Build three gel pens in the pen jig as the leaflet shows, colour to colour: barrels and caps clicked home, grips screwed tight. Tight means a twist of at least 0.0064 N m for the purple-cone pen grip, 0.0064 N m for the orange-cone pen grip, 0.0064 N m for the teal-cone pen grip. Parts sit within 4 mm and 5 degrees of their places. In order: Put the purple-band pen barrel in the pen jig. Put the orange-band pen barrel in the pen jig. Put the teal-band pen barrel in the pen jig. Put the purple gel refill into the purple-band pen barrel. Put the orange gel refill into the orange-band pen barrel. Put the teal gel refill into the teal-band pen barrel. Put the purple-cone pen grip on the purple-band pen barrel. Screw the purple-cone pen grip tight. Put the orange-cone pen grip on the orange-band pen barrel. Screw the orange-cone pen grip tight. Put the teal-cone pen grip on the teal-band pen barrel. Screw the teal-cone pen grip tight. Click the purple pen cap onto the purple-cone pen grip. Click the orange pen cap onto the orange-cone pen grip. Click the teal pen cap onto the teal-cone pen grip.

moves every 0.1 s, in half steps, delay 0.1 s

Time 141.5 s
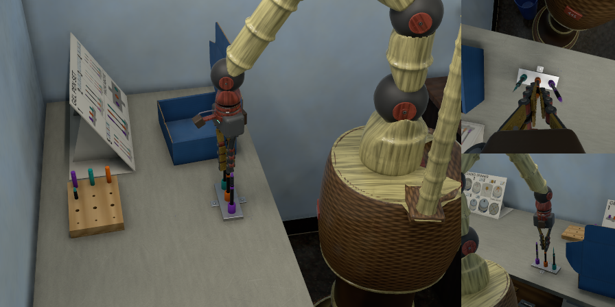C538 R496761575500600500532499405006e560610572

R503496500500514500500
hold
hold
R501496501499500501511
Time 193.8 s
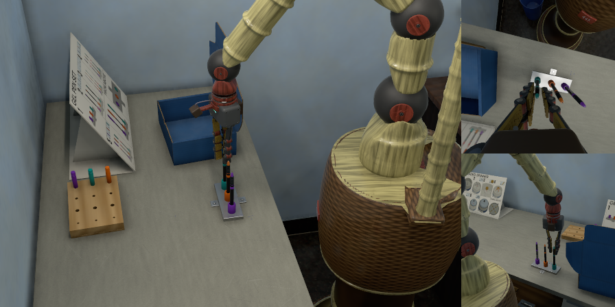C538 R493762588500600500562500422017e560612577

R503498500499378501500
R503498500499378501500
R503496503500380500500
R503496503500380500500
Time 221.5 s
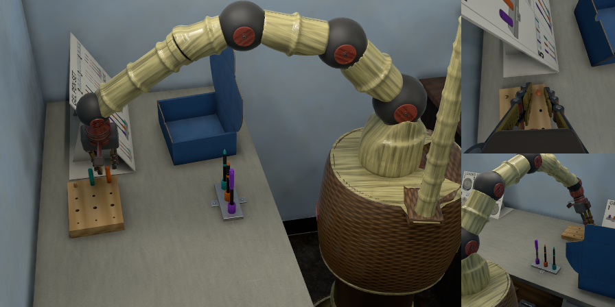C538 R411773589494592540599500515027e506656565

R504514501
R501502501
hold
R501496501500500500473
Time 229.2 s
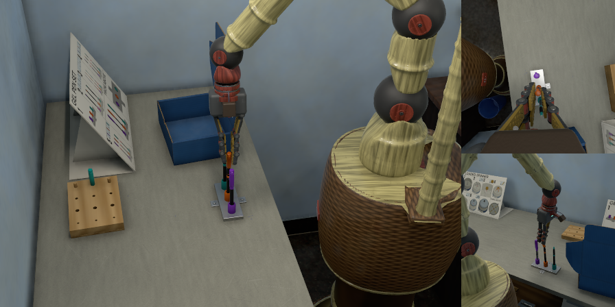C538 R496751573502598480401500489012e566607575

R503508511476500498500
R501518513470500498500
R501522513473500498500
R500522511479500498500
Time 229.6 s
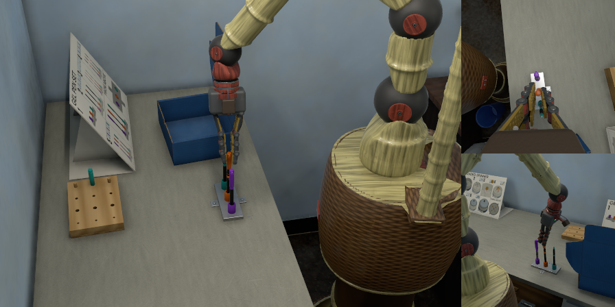C538 R496754575504593464401500489012e559611582

R501520510484500498500
R503512503496500501500
R503504497507500502500
R504504493513500502500
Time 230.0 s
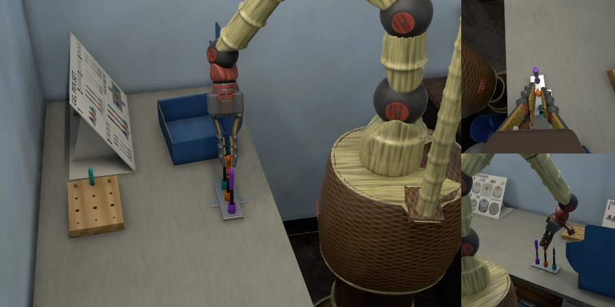C538 R496757577504590457401499489012e556613585

R504502493511500500500
R503502494511500500500
R503502497511500500500
R503502500503500500500
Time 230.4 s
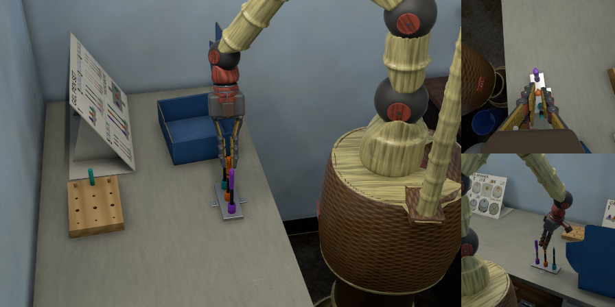C538 R496757576503593465401500489012e558612582

R503500503494500500500
R503500506492500500500
R501498504492500500500
R503498503
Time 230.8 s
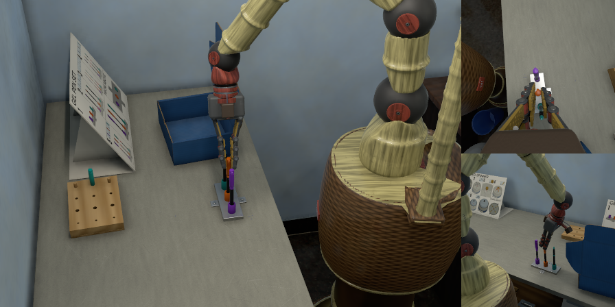C538 R496758576504592461401499489012e556613584

hold
hold
R503504500
R503512500
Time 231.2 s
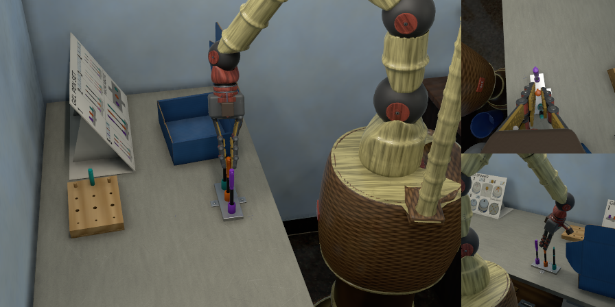C538 R496758576504592460401499489012e556613584

R503520500
R504526499
R504526499
hold
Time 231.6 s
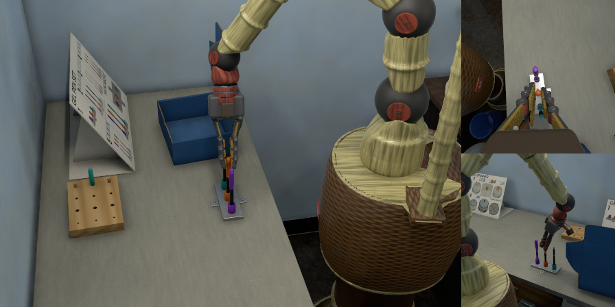C538 R496759577503591459401499489012e555614585

hold
hold
hold
R507510496
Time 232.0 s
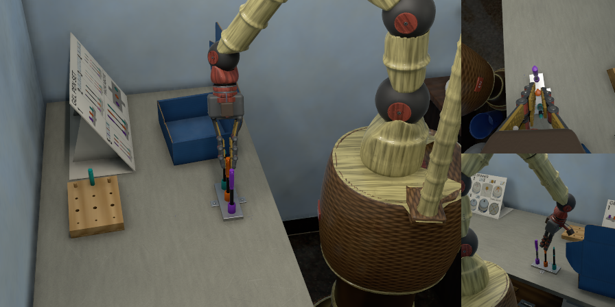C538 R496759577504591459401499489012e554614585

R507498496
R506494497
R506494497
hold
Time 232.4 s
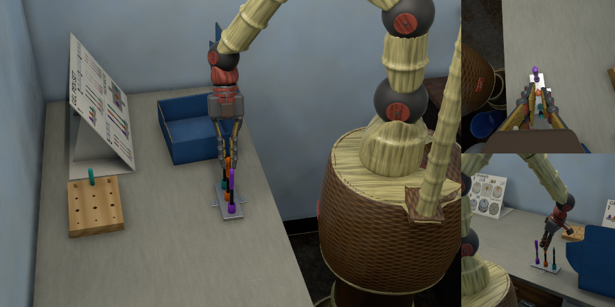C538 R496759576504592460401499489012e556614584

hold
hold
hold
R503496500499500499515
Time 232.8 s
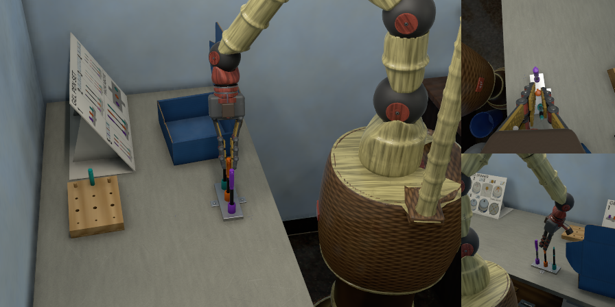C538 R496759576503592460401499489012e556613584

R503498500
hold
hold
hold
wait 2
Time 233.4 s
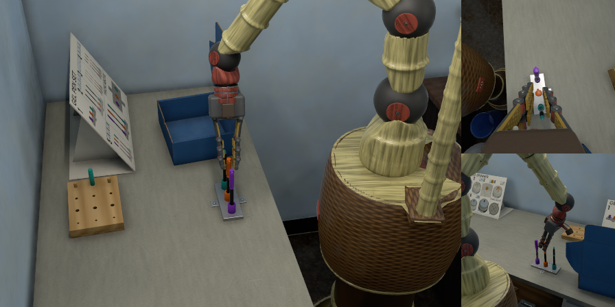C538 R496759576504592460401499489027e556614584

hold
hold
hold
R501480501
R501460501
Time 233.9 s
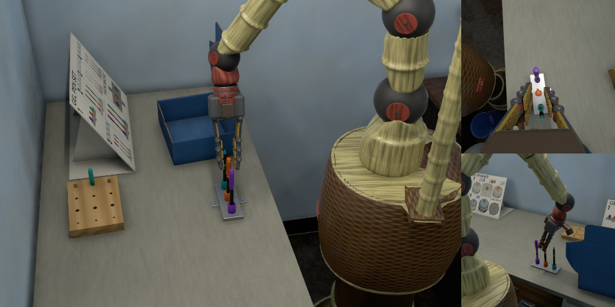C538 R496758576504592460401500489027e557613584

R503448500
R503446500501502499500
R490444501504510496500
R474440502507520493500
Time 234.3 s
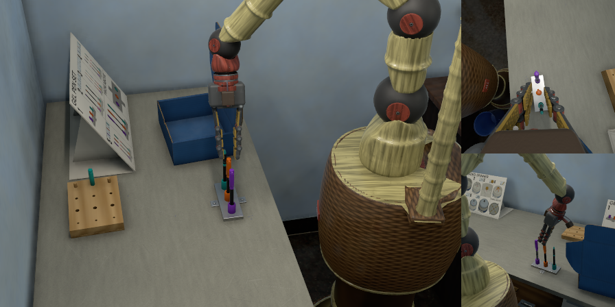C538 R496747576503592461400501492027e563609581

R457434505513536490500
R446426508519548490500
R436426509521556493500
R436430509523558498500
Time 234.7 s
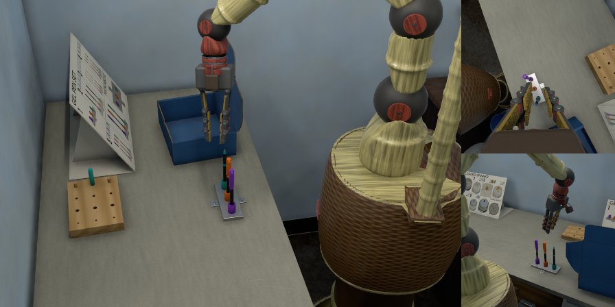C538 R485733577498596473403505524027e568604577

R436440509520560503500
R436446509517562506500
R436454512514562509500
R433460512511562512500
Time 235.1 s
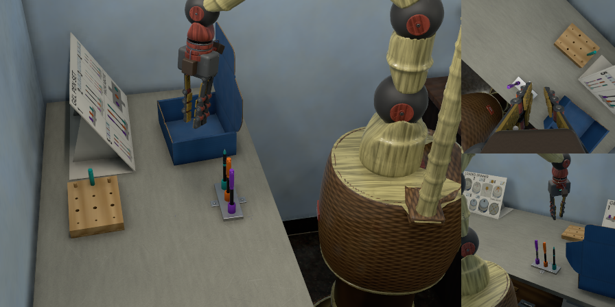C538 R471721579487598489423497563027e570602574

R433470512505564514500
R433478512501564516500
R436490512497562514500
R433498512494562514500
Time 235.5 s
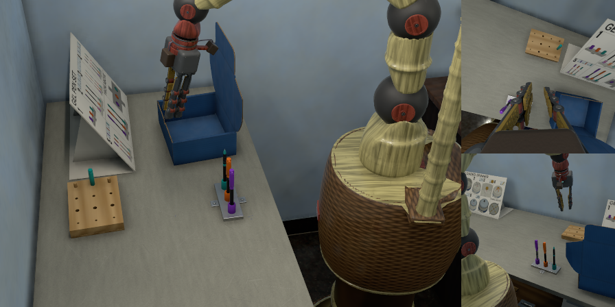C538 R456717581475597499459490591027e567603573

R433510512490564510500
R432516510487564507500
R432528510487562504500
R432538510490562501500
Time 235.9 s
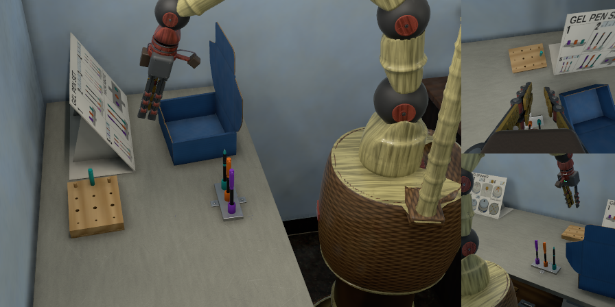C538 R441721582471596504503497600027e555608573

R433548512493564498500
R433554509494564497500
R435560507499564496500
R436566509503564494500
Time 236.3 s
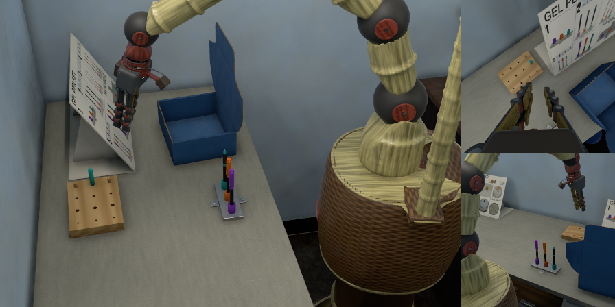C538 R427732583478597512547500588027e536619572

R436572509507564499500
R436574509511562503500
R438578510514562506500
R439580509517560509500
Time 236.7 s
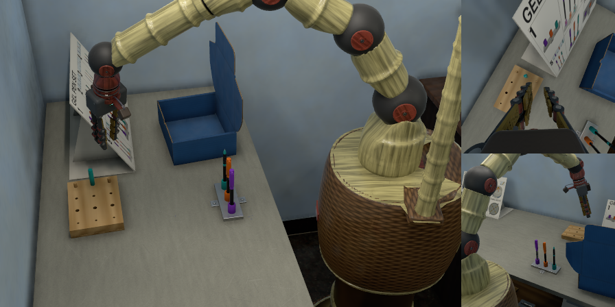C538 R412748585487596527581495558027e517637568

R443578507515554513500
R452568508512546516500
R467550506508532514500
R483532505504520510500
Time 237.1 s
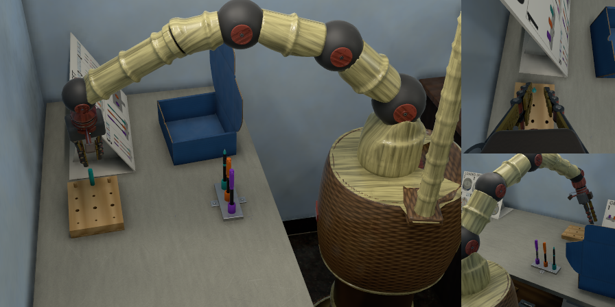C538 R401763586491592539596498527027e505656564

R494512503503510506500
hold
hold
R504498501
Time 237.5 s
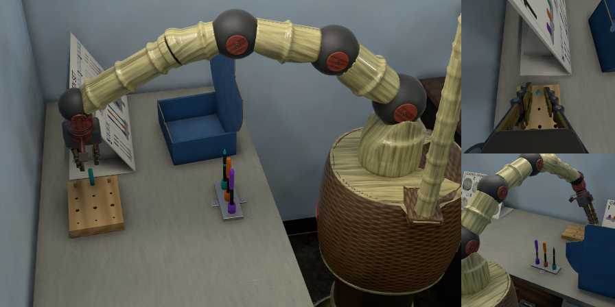C538 R400765586490591540597500523027e503658564

R503502503
R503510503
R501522501
R503534500
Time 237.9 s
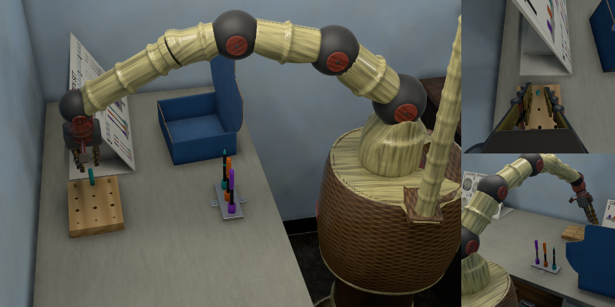C538 R400768586490591540597500523027e503660564

R504540501
R504536501
R504528501
R504514501
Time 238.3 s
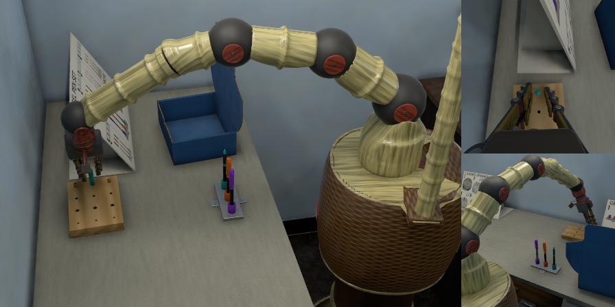C538 R400776586490591540597500523027e501664563

hold
hold
R501496501500500500473
hold
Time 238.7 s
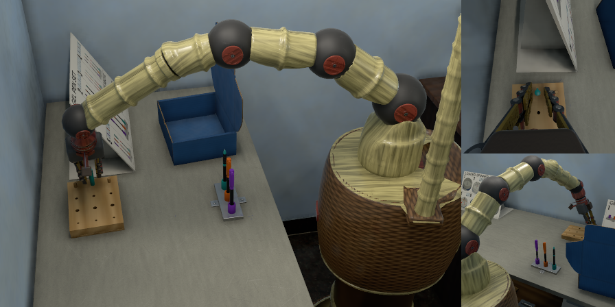C538 R400777586490591540597500523027e501665563

hold
hold
hold
hold
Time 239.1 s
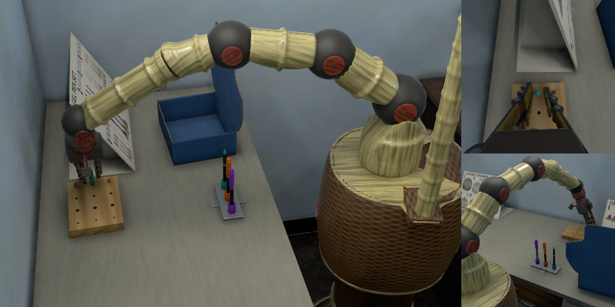C538 R400777586490591540597500523018e501665563

hold
hold
hold
hold
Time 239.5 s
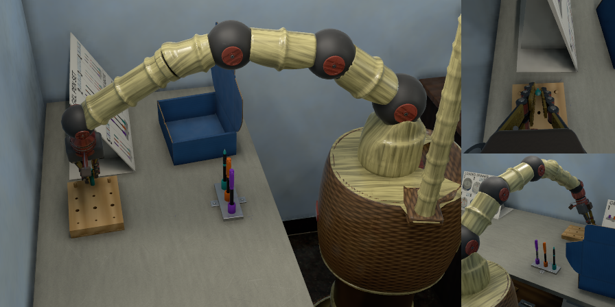C538 R400777586490591540597500523012e501665563

hold
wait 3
R504496504
hold
hold
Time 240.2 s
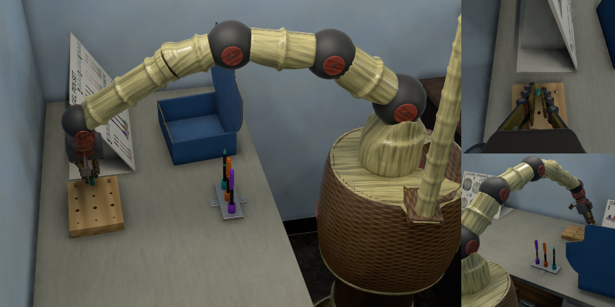C538 R400777586490591540597500523012e501665564

R503480503
R504466501500498500500
R510456502499494499500
R520456503497488494500
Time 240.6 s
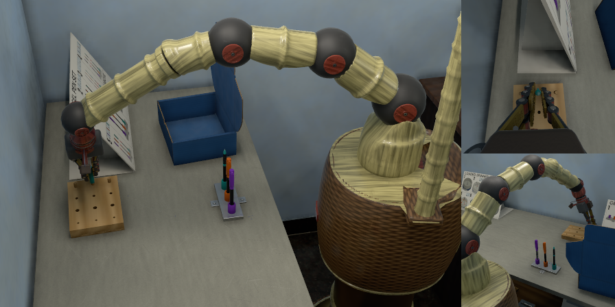C538 R400773586490591540597500524012e502661564

R532444505496474490500
R545432506493460484500
R556420507490448484500
R565416507487442487500
